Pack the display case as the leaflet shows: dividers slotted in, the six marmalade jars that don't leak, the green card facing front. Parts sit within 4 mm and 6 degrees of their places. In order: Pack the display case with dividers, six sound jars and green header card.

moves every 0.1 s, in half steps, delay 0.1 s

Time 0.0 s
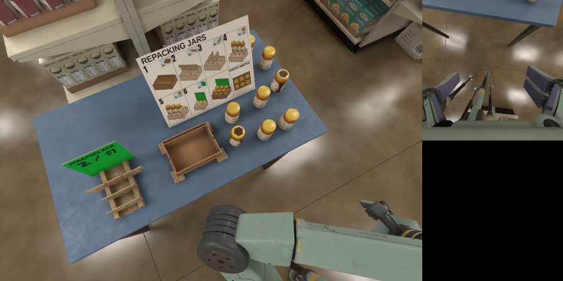C571 R583641246487597522582498557120e505611240

hold
B500498500
B500494500
B500488500
B499482500
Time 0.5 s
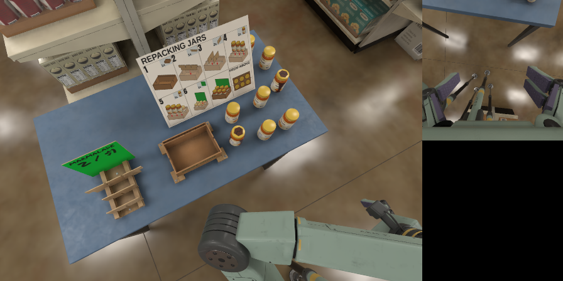C571 R583641247487597522582498557120e506611241

B499476500
B499470500
B500466500
B499463500
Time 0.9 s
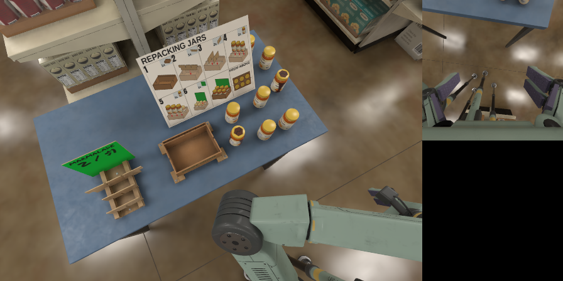C571 R590641254487597522582498557120e512611248

B499460500
B499458500
B499456500
B499455500
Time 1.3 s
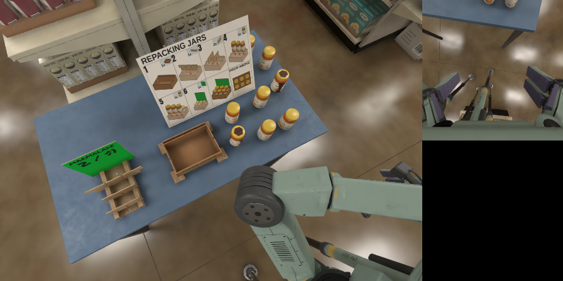C571 R603641269487597522582498557120e526611264

B499457500
B499459499
B499461499
B499465500
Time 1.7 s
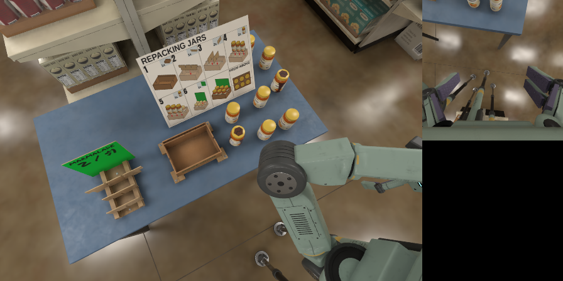C571 R615641282487597521583498556120e537611277

B499468500
B499474500
B500478500
B500485500
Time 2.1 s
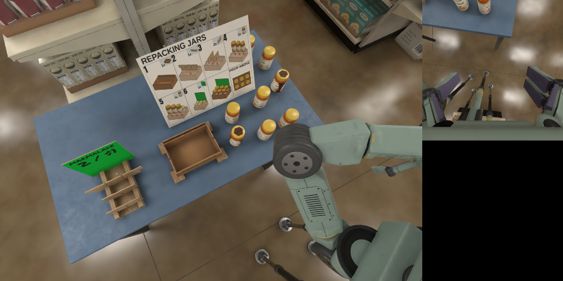C571 R623641291487597521582499557120e545611285

B500491500
hold
hold
hold
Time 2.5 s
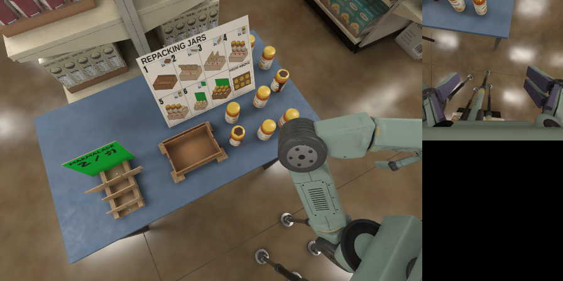C571 R624641292487597522582498557120e547611287

hold
hold
R499500502
R495502509500496500500
R485504528504490500500
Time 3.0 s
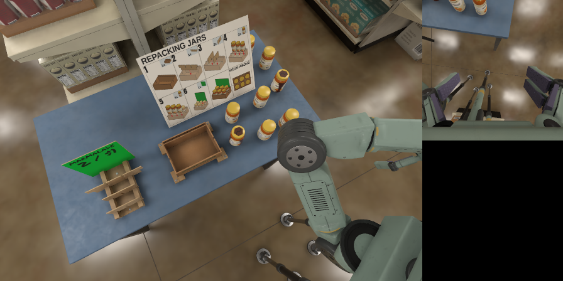C571 R624641292487597522582498557120e546611287

R469508554506482501500
R447512578510476503500e463510476
R421518601512468504500e453512466
R393520611514460508500e444514456
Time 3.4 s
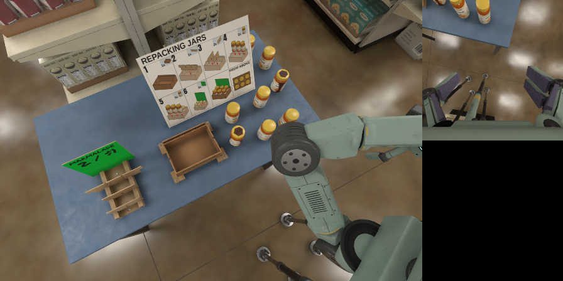C571 R616644305483596524574496568120e539613283

R359526615517454511500e440516447
R324530610517450516500
R292532593516448522500
R271534568514446525500
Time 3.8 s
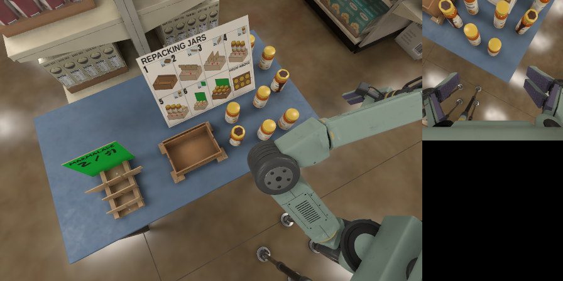C571 R590648325469592525552494586120e529616274

R254534536512446529500
R242536503508448532500e446526406
R255532471504452531500e456526408
R274530448499456531500e465524413
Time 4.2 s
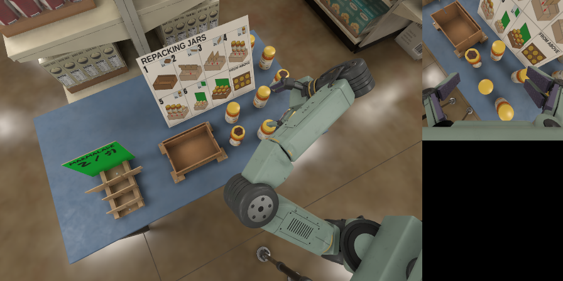C571 R534657333442581512513495599120e515622252

R301524430496462529500e475518419
R333520422493468526500e482514427
R366516424493472521500e487512439
R403512439494480515500e491510457
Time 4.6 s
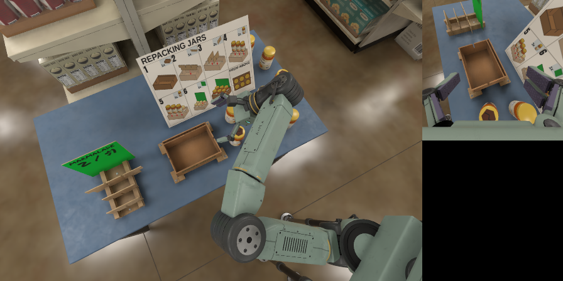C571 R495662319428569492487499599120e511626237

R440508459496488512500
R474504481
R494500494
hold
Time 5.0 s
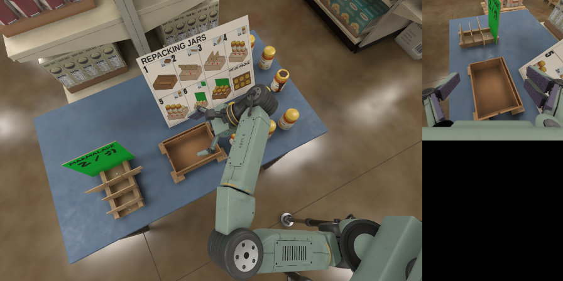C571 R484663312425565485480500598120e511627233

hold
R466494487500496500460
R433490473500494500460
R407500462499488502460
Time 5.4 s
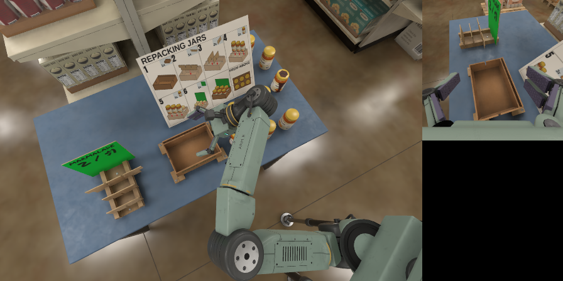C571 R480663310425564483478500598118e511627230

R404514460499486502460
R401522461499486502460
R399524460499486502460
R399526460500488504460
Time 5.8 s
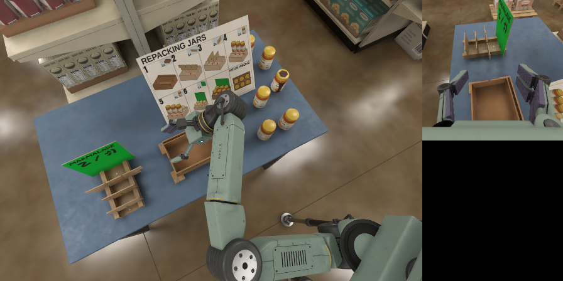C571 R460665302427564476469501595085e509630226

R402528459500488504460
R404530460501488503460
R405530461499486502460
R414532466499488502465
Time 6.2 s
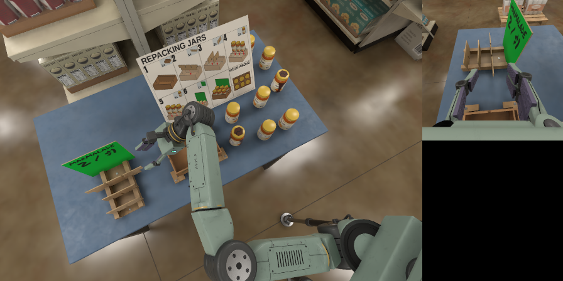C571 R442670294428563469461500592053e508634225

R426532469501492503500
R448528479
R470522488
R486514497499500502500
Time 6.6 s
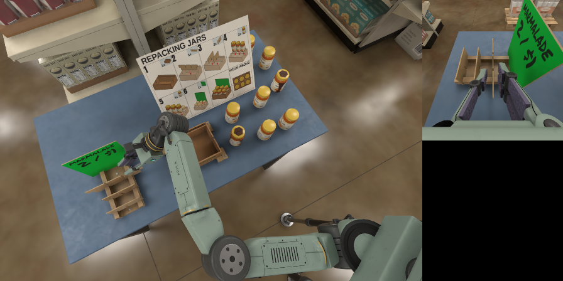C571 R426677288430562465455500589018e506639227

hold
hold
hold
hold
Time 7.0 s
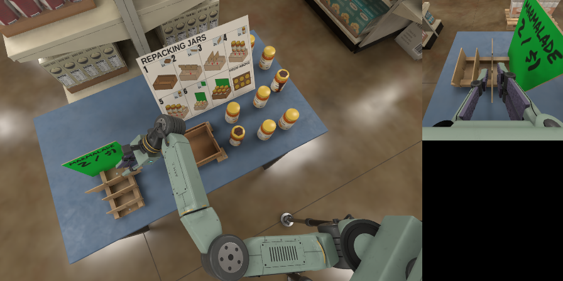C571 R425679288430562464455500589018e506640227

hold
R475522487500500500496
R452544475
R443552467
R454542476
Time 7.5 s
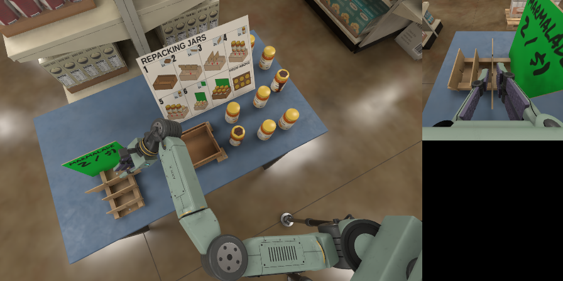C571 R419684284430562464455501589014e504644227

R466528482
R479520489
R488510496
R496502498
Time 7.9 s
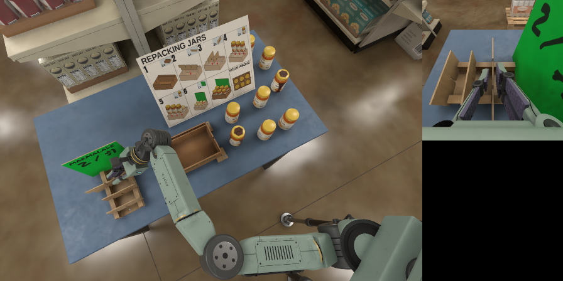C571 R413689281430562464455500589014e504647226

hold
hold
R500500500500500500486
hold
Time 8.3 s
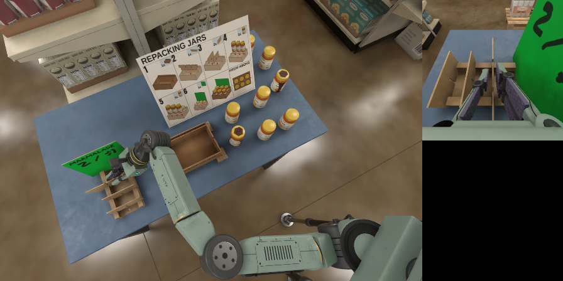C571 R412690281430562464455500589013e504647226

hold
hold
R500498500
R500486500
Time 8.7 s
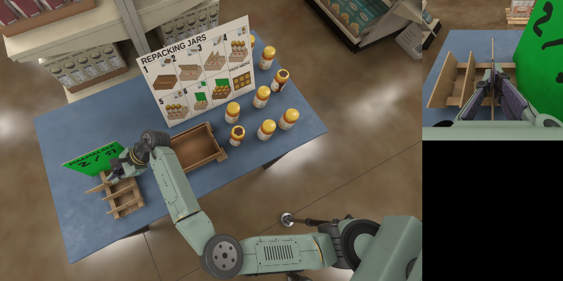C571 R412690281430562464455500589002e504647226

R500472500
R500458500
R506452501
R530446512
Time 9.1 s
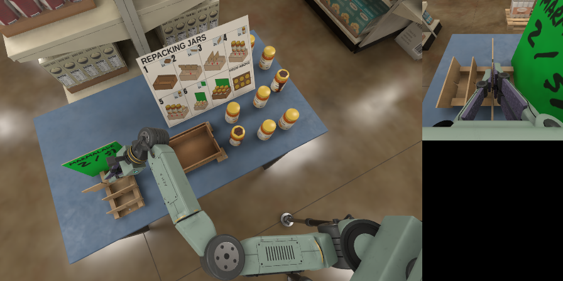C571 R413682281430562464455500589002e505644227

R559444525
R581458534501500498500
R590476539502498496500
R596488540
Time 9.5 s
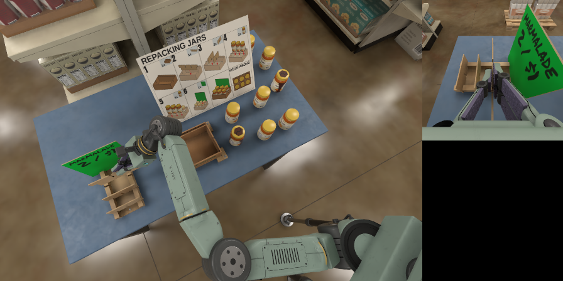C571 R425674286430562465455500590002e506638226

R598490541
R598494541500500496500
R597496543
R597498543502498496500
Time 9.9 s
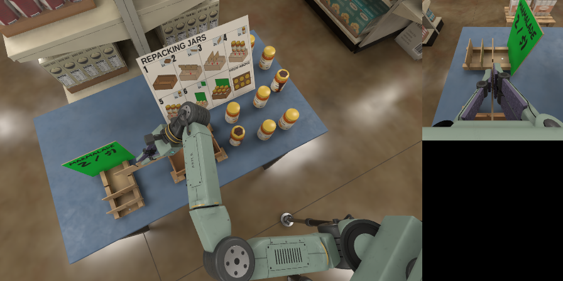C571 R446672295431563466455500589002e507634227

R597500543
R598500541
R597502543500500496500e507486542
R590502539e512474541
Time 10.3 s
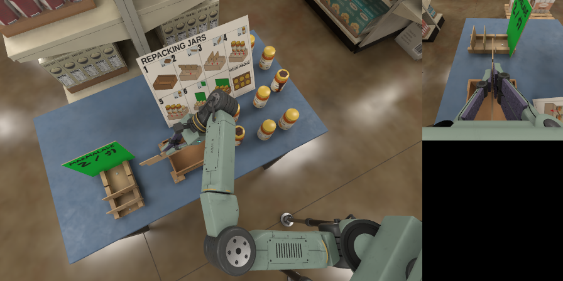C571 R468671305431565466455499589002e508632235

R576504532e512478538
R556508523e507490529
R534510516e505496521
R517506507
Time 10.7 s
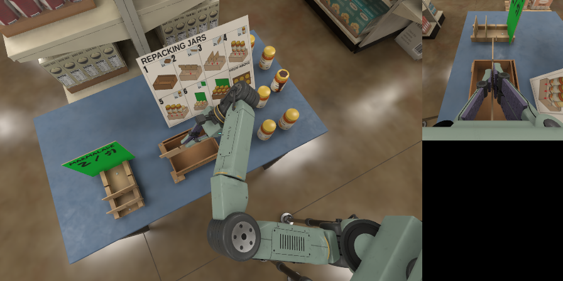C571 R480672309432565466455500589002e510629240

hold
hold
hold
hold
R500508500500498500500
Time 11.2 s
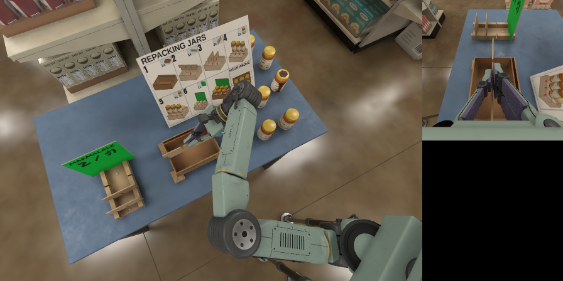C571 R481673310432565466455500589002e510628241

R497516501
R497520501500498500500
R496518498
R498520499
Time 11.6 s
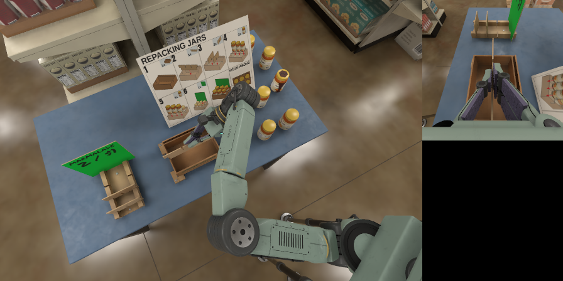C571 R481676310433565465454500589002e510630242

R500526500500500504500
R504532502497500505500
R504534502497500505500
R504536502498500504500e502500513
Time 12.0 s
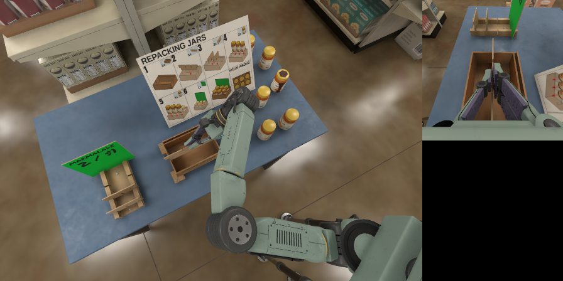C571 R481681310431563464454500589002e509632243

R502536501e508486511
R502532501499500502500
R500530500
R500524500
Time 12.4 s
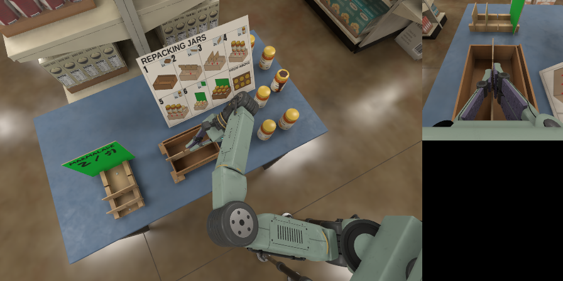C571 R481688310430561463453500589002e510631245

R500514500
hold
R500504500
hold
hold
R500500500
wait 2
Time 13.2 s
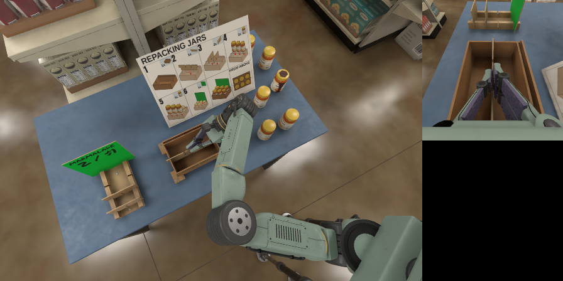C571 R481691310430561463454500589002e509633246

hold
R500502500500500500512
hold
R500502500
hold
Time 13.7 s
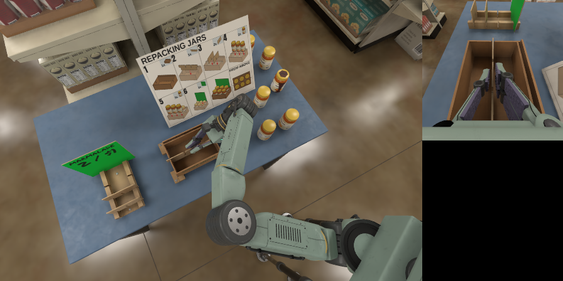C571 R481691310430561463454500589015e509633246

hold
hold
R500488500
R500456500
R487436491501500498500
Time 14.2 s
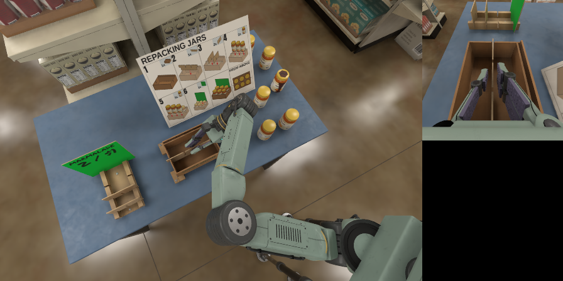C571 R481689310430561463454500589018e509633246

R455442469
R424462448502500496500
R409476438502500496500
R406484434502502496500
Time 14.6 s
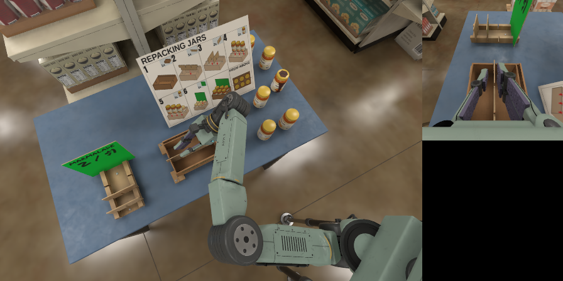C571 R468678301432564464454500589018e511627234

R405488436502502496500
R407492437502502496500
R405494436503500495500e495520445
R409496438e489540449
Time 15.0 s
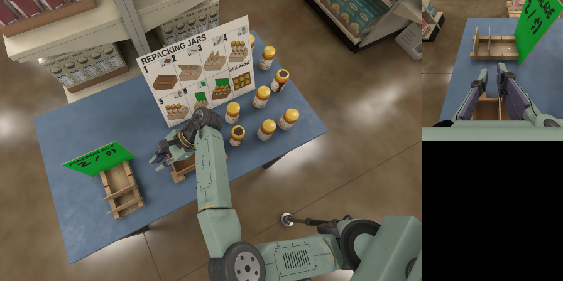C571 R448676288434566466454500589018e511628221

R415500443504502497500e490536459
R429506451e496524469
R452510467501500498500
R474514481500500500500
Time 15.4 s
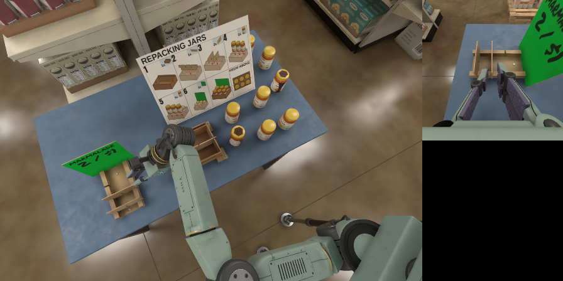C571 R435677278435568467455500589018e509633216

R489508494
hold
hold
hold
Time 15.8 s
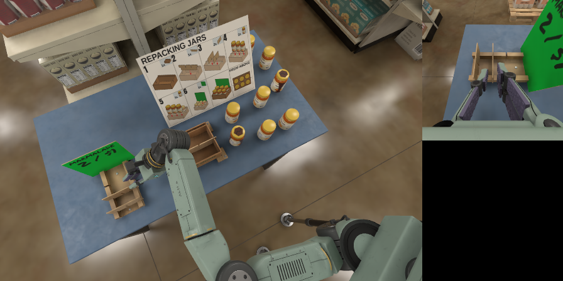C571 R432678277435568467454500589018e509635215

R500500500
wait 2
R481520490500500500496
R460540481
R455548478
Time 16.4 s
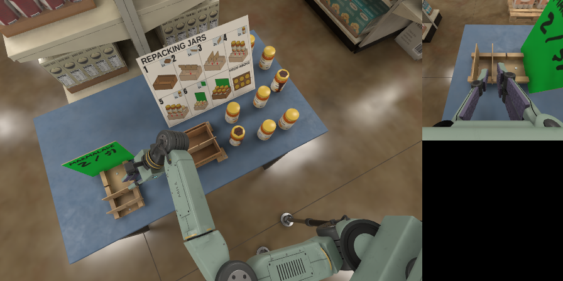C571 R428682275435568467454500589014e508637214

R464538483
R475524487
R485518490
R493508496
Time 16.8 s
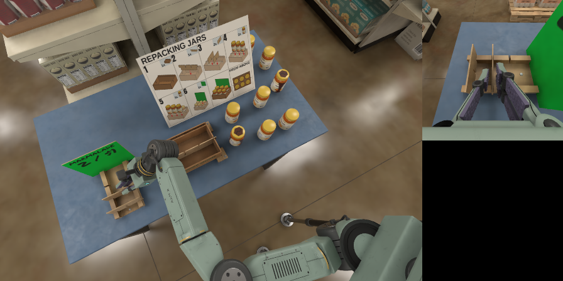C571 R423688272435568467454500589014e507641214

hold
hold
R500500500
R500500500500500500486
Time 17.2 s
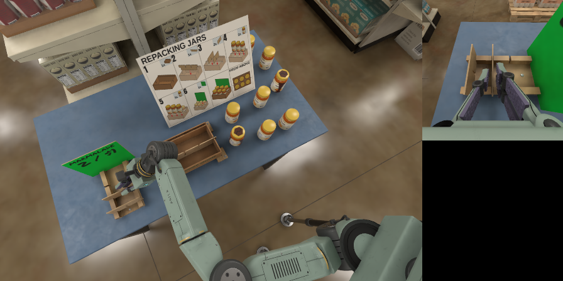C571 R422688272435568467454500589014e507641214

hold
hold
hold
R500498500
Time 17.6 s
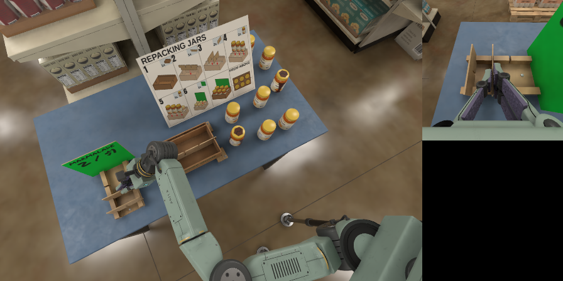C571 R422688272435568467454500589002e507641214

R500486500
R500472500
R500458500
R504454502500502500500
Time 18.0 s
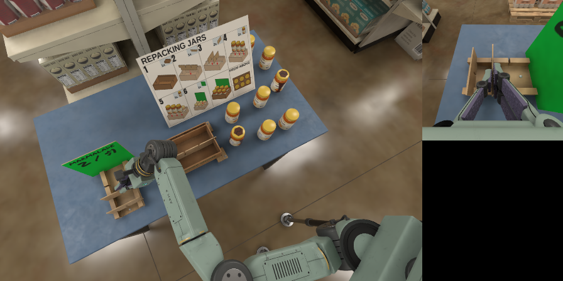C571 R422685272435568467454500589002e507640214

R526456514498512499500
R549464526498522499500e512486470
R551476527499530497500e507508456
R537488520499534497500e508516450
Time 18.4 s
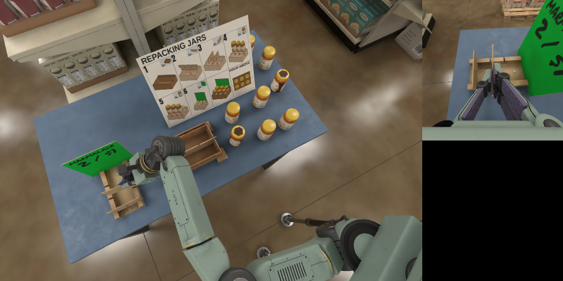C571 R429676276432568474464500593002e509635211

R528496515499538497500
R529496518499538497500
R533494520501538498500
R534494521501538498500
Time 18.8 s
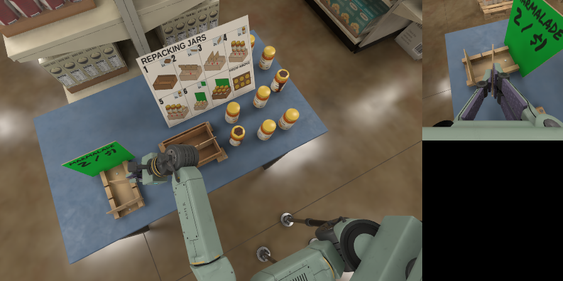C571 R437674280428569495494501600002e513638199

R537494520499538497500
R541494522499538497500
R543494525499538497500
R546494524499538497500
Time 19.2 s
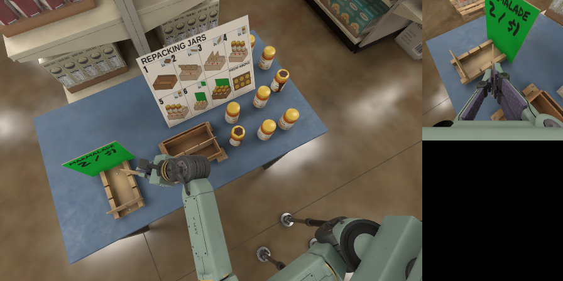C571 R445673284430570514521502598002e516639191

R544496524499538497500
R546496524501538498500
R544496524501538498500
R542494523499538497500
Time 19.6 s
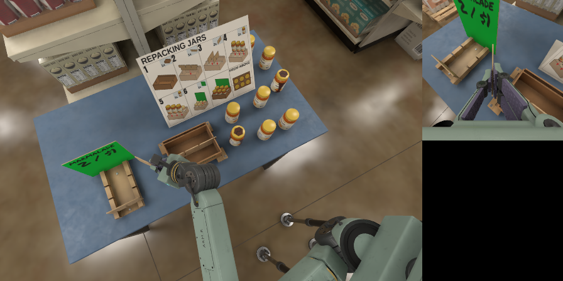C571 R453672289436571530543501590002e518641186

R540496523499540497500
R539496521499538497500
R537498520499538497500
R535498519499538497500
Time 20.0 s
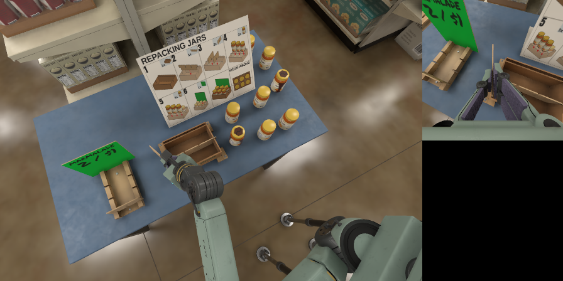C571 R462671293447572545566501575002e520646181

R532498517499538497500
R532498517499538497500
R537498520499532497500
R542500523501524498500
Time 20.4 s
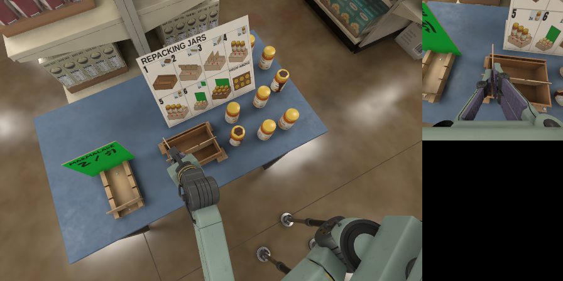C571 R469671297462573557584501555002e519651180

R540502519501516498500
R529506513500510500500
R516504508
hold
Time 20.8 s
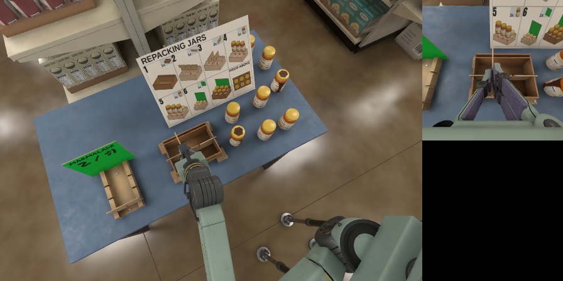C571 R476671301469573561589500546002e519653180

hold
hold
hold
R499506502
R495514504
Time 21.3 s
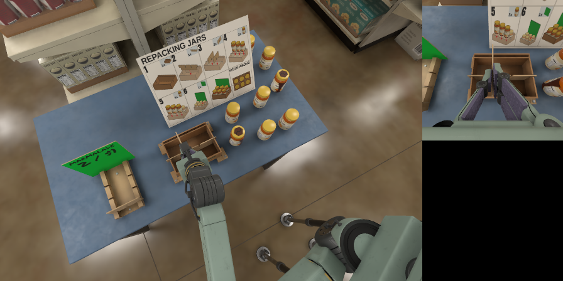C571 R476671301469573561589500546002e519653181

R496518507
R497518505
R499518502502500501500
R501522498505500503500
